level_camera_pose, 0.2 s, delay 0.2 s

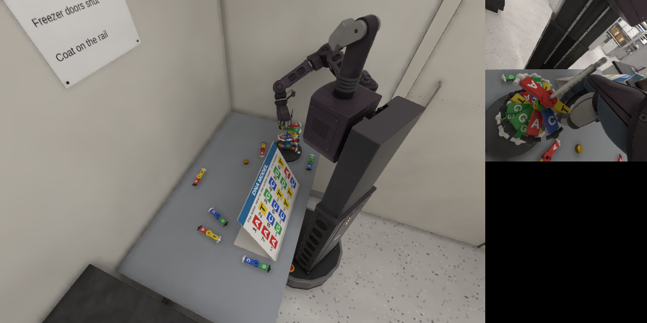R 187 792 918, 0 100 0, 21 0 -98, 14, tips 12 26 104, 19 52 105, 5 53 105, -8 36 47, -18 35 42. Base. Camera 1752, -3 76 65, 100 5 0
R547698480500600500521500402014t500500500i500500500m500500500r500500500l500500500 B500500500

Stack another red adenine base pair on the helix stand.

R547699480500600500521500402000t501510497i500495498m500495498l500500501
